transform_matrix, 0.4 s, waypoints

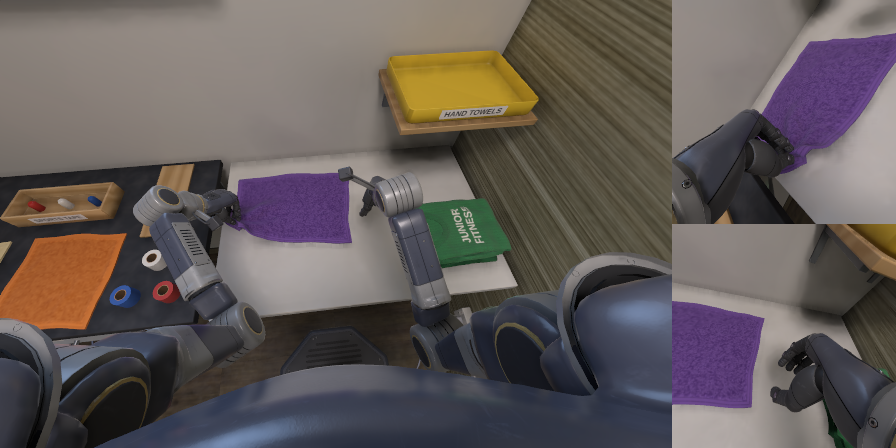R 464 -127 959, 4 26 -96, 90 -43 -7, 34, tips 15 22 124, 21 71 126, 4 72 125, -12 72 121, -28 74 109. L 505 255 889, 0 0 -100, -85 52 0, 1, tips 15 -36 125, 21 -52 126, 3 -54 126, -13 -47 121, -27 -49 110. Base. Head -6 60. Camera 99 -7 1511, 49 -5 -87, -11 -99 0
right matrix: 0.430 0.902 0.045 0.464 0.867 -0.426 0.259 -0.127 0.253 -0.073 -0.965 0.959; gripper: 0.034; thumb: 0.015 0.022 0.124; index: 0.021 0.071 0.126; middle: 0.004 0.072 0.125; ring: -0.012 0.072 0.121; little: -0.028 0.074 0.109
left matrix: -0.519 -0.855 0.001 0.505 -0.855 0.519 0.000 0.255 -0.001 -0.001 -1.000 0.889; gripper: 0.001; thumb: 0.015 -0.036 0.125; index: 0.021 -0.052 0.126; middle: 0.003 -0.054 0.126; ring: -0.013 -0.047 0.121; little: -0.027 -0.049 0.110
base: 0.000 0.000 0.000
head: -0.106 1.048

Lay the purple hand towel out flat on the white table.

right matrix: 0.178 0.984 -0.011 0.462 0.965 -0.172 0.195 -0.112 0.190 -0.046 -0.981 0.943
left matrix: -0.568 -0.823 0.000 0.500 -0.823 0.568 0.000 0.260 0.000 0.000 -1.000 0.880; gripper: 0.000; thumb: 0.022 -0.084 0.096; index: 0.018 -0.024 0.111; middle: 0.005 -0.038 0.118; ring: -0.013 -0.048 0.121
base: 0.000 0.000 0.001
